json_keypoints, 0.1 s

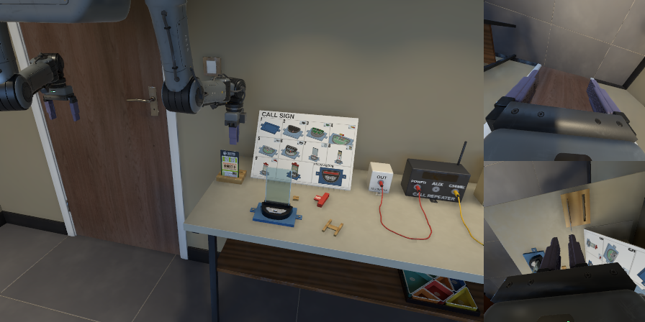R 461 -283 959, -1 0 -100, 100 0 -1, 20. L 340 391 1033, 0 0 -100, -9 100 0, 94. Base. Camera -652 -600 1416, 88 22 -43, 25 -97 1
{"right": {"points": [462.4, -283.4, 1078.6, 441.4, -283.3, 958.8, 481.2, -283.4, 958.4]}, "left": {"points": [339.2, 390.6, 1153.0, 334.4, 447.7, 1033.1, 344.9, 334.1, 1032.9]}, "base": [0.0, 0.0, 0.000]}

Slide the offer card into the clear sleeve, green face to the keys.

{"right": {"points": [476.0, -263.7, 1058.8, 456.4, -263.6, 938.8, 496.1, -263.7, 938.9]}, "left": {"points": [339.2, 390.6, 1152.9, 334.3, 447.5, 1032.9, 344.8, 333.9, 1032.8]}, "base": [-0.1, 0.1, 0.000]}
